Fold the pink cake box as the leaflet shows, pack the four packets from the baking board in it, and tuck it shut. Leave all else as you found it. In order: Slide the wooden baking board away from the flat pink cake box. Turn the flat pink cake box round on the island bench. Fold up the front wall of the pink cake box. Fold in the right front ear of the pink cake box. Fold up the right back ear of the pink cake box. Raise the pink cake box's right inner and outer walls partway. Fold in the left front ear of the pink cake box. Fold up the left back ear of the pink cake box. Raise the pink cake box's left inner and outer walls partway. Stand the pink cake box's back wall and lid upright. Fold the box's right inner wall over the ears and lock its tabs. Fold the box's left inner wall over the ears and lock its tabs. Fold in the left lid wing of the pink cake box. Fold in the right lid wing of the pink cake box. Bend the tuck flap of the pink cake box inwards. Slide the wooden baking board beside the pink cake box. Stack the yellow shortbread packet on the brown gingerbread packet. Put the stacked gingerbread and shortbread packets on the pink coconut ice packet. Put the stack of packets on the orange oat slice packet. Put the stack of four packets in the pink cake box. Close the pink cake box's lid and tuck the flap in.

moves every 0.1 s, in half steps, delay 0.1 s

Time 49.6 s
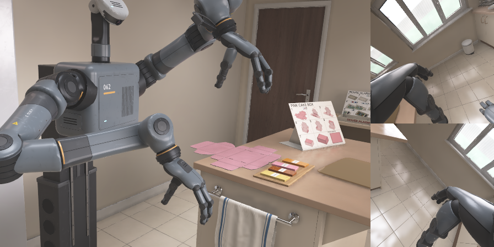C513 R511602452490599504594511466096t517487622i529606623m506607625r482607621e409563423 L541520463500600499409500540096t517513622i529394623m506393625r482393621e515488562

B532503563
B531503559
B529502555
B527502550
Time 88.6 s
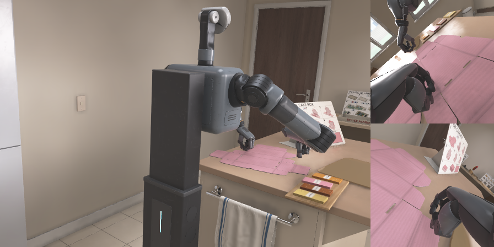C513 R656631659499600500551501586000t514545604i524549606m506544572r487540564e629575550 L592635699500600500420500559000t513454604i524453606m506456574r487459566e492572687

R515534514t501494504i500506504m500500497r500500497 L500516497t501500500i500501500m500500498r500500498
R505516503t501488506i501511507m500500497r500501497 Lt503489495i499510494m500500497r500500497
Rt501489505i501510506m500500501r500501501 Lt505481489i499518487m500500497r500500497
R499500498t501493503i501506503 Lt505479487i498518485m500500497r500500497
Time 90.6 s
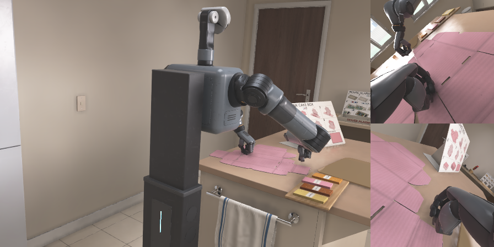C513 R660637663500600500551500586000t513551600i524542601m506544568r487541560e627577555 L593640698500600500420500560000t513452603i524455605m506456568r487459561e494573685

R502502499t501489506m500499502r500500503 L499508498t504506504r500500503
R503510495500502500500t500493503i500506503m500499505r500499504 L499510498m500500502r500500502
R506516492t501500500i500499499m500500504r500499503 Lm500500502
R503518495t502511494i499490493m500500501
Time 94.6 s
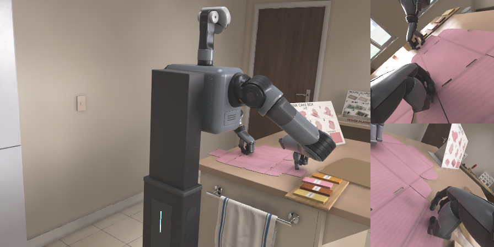C513 R649639645500600501552499585019t514522610i526572612m506544574r487540567e624578535 L593640698501600500420501560000t514452603i524456605m506457574r487460566e494574685

R504498502497502503500t503491499i500505499
R504498502494502502500t502499500i500499500
R504498502494502502500
R504498502497502503500
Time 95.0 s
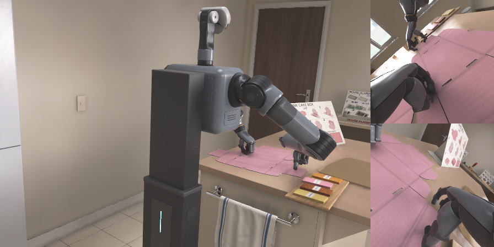C513 R649639644499600498553502585035t517511610i527580611m506544575r487540567e625577536 L593640698501600500420500560000t514452603i524456605m506457574r487460566e494574685

R504498502497502503500t500501500
R503498500494502502500
R503498500494502502500
R504498502495502504500
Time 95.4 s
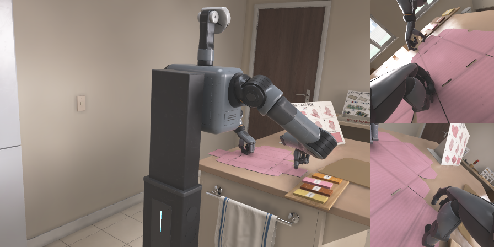C513 R650638644497600495555506584033t517512610i527580611m506544575r487540567e625577537 L593640698501600500420500560000t514452603i524456605m506457574r487460566e494574685

R506498500495502504500
R506498500497502503500
R503500500496502501500
R503500500494502502500
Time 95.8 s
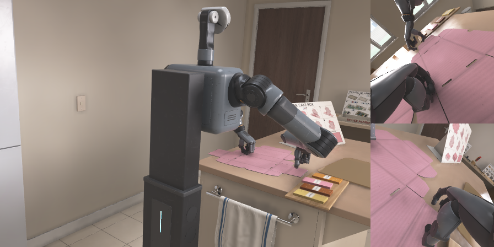C513 R650637644495600493556509583033t518512610i527580611m506544575r487540567e626576538 L593640698501600500420500560000t514452603i524456605m506457574r487460566e494574685

R504498502495502504500
R504498502497502503500
R503498500496502501500
R503500500
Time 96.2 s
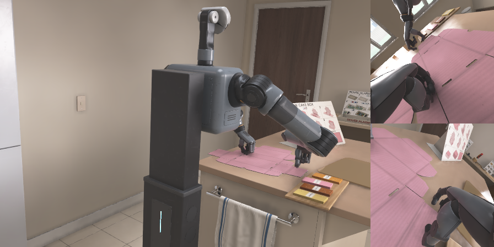C513 R651637643493599490557512581033t517512610i527580611m506544575r487540567e627575539 L593640698501600500420500560000t514452603i524456605m506457574r487460566e494574685

hold
hold
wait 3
R501504504
hold
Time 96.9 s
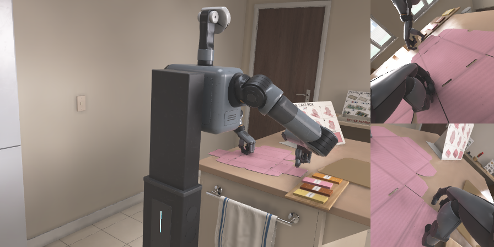C513 R651636643492599489557514581033t517512610i527580611m506544575r487540567e627575540 L593640698501600500420500560000t514452603i524456605m506457574r487460566e494574685

R503502503
hold
hold
R501504502
R503508503
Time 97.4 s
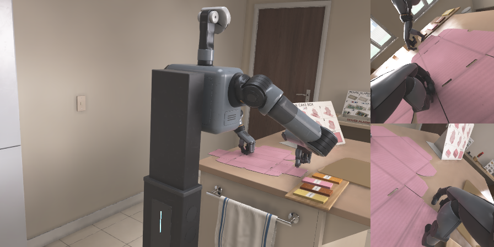C513 R651637643492599489557514581033t517512610i527580611m506544575r487540567e627575540 L593640698501600500420500560000t514452603i524456605m506457574r487460566e494574685

R504514505
R503518503
R500518503
R501514502
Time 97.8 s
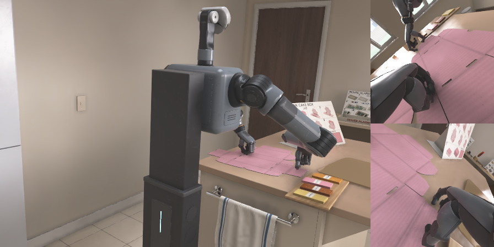C513 R652640644493599489557513581032t517512610i527579611m506544575r487540567e626577541 L593640698501600500420500560000t514452603i524456605m506457574r487460566e494574685

Ri500501501
R500510500498500501500
Ri500502502
Ri500503502
hold
R499510498i500504502
R496508495
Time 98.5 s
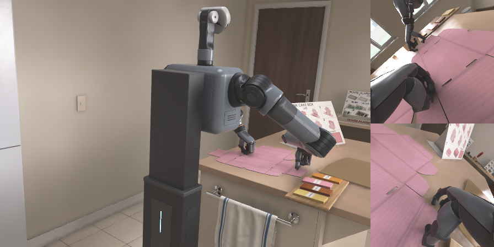C513 R652640644493599490557513581032t517512610i527578611m506544575r487540567e626577541 L593640698501600500420500560000t514452603i524456605m506457574r487460566e494574685

R495508491i501505503
R494508490
R490508488
R486510483i500500501
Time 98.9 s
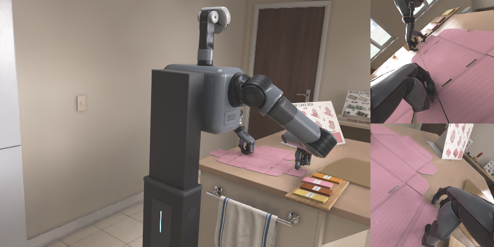C513 R650639642493599490557512581035t517512610i527584612m506544575r487540567e626576539 L593640698501600500420501560000t514452603i524456605m506457574r487460566e494574685

R484508479i500499501
R484508479i500497501
R486506481
R486506483i500496500
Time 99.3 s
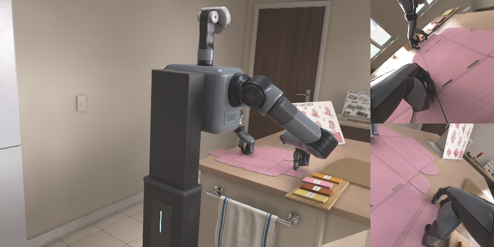C513 R647639638493599490557513581034t517512610i527583613m506544575r487540567e625576534 L593640698501600500420501560000t514452603i524456605m506457574r487460566e494574685

R490504488
R493504492i500497499
hold
hold
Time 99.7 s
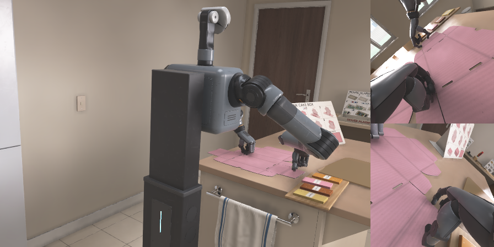C513 R645639636492599489557513581033t517512610i527580612m506544575r487540567e625576533 L593640698501600500420501560000t514452603i524456605m506457574r487460566e494574685

Ri500498500
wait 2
R495484504i500499500 L499496498
R488466508500502500500 L499484493500502500500
R477460510503502497500i500501500 L501476480
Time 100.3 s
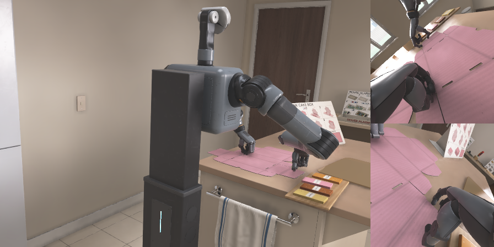C513 R645638636492599489557514581032t517512610i527579612m506544575r487540567e625576533 L593640698500600500420500560000t514452604i524455606m506457574r487460566e494573686

R463464509 L499476472500504500500
R447468506504502499500 L498482464500504500500
R437474510506502498500i500501500 L498490462500506500500
R427482510505504496500 L497500460500506500500
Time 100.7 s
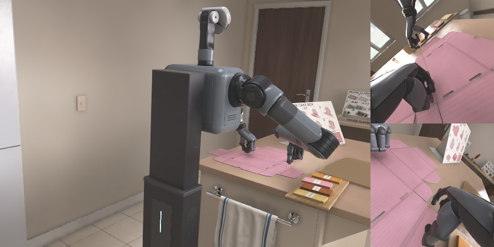C513 R637630639493599491558511580032t517512610i527579612m506544575r487540567e625576532 L593635692501600500422500562000t514452604i524455606m506457574r487460566e492573686

R417486511505504496500 L497508463498506501500
R410488512507504496500 L498518473
R406492513507504496500e476532518 L498524483500502500500t503506503i501494502
R401496514506504495500 L498518491t502507503i500493503
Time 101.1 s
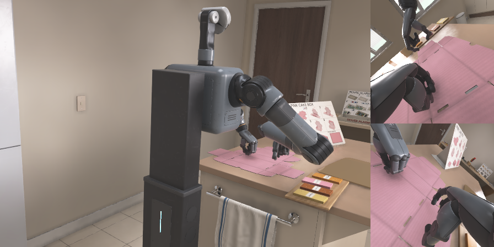C513 R620626641496600496561505579033t517512610i527580612m506544575r487540567e620582534 L593637684500600500424500565000t514452604i524455606m506457574r487460566e491575685

R400498516506504495500 L500506497
R400502516507504496500
R402504516507504496500 Lt501508503i500493503
R404508515507504496500e462534538 Li501492503
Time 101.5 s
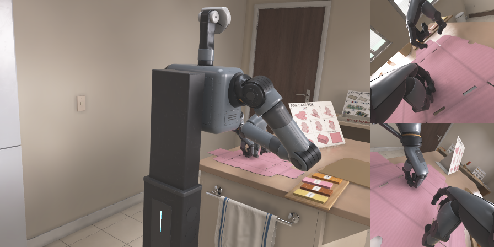C513 R598626645500600502564498577033t517512610i527580612m506544575r487540567e613591540 L592639683500600500425500566000t514452604i524454606m506457574r487460566e491575684

R407514515506502495500 Lt501509503
R417524514506502495500 Li501492504
R428532512506502498500 Lt500509503
R448540508504502499500 Lt500509503i501491504
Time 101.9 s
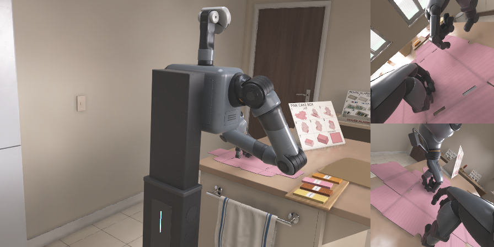C513 R576630649505600508565491575033t517512610i527580612m506544575r487540567e601599549 L592639683500600500425500566000t513453603i524454606m506457574r487460566e491575684

R469544503
R486530502e495504504 Lt502497498i500503497m500500499r500500499
Lt504486492i499514490m500500497r500500497
Lt506479487i499520484
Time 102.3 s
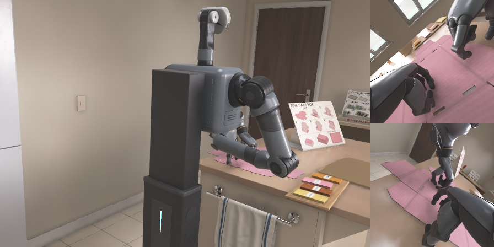C513 R570637650506599509566489575033t517512610i527580612m506544575r487540567e599600550 L592639683500600500425500566000t514459605i524448608m506457574r487460566e491576685

Lt504484490i499515488m500500497r500500497
Lt503491495i499509494m500500497r500500497
Lt501509506i501491507m500500497r500500497
R500500497 Lt501510506i501489508m500500497r500500497
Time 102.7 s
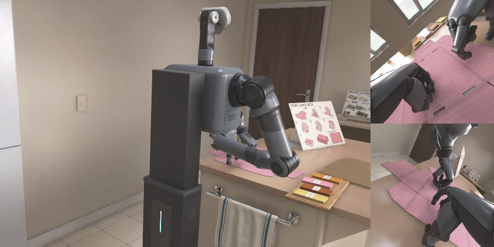C513 R570637650505599509566490575033t517512610i527580612m506544575r487540567e599600550 L592639683500600500425500566000t513451601i524457603m506456570r487460562e491576685

Li501491505m500500499r500499500
R499498498 Lt501505502i500495502m500500502r500499502
Lt502496498i500504497
Lt503486493i499513491m500500501r500500501
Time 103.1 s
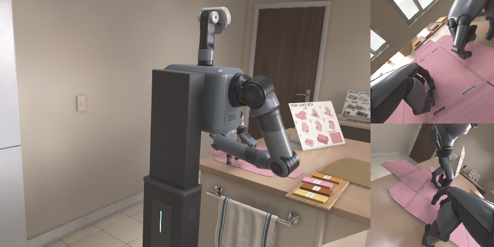C513 R570637650505599509566490575033t517512610i527580612m506544575r487540567e599600550 L592639683500600500425500566000t514460606i524447609m506456569r487459561e491576685

Lt505480487i498519485m500500498r500500498
L500502500t504485491i499514490m500500497
L500508500t504493496i500507495m500500497r500500497
L500514500t501512507i501489508m500500497r500499497
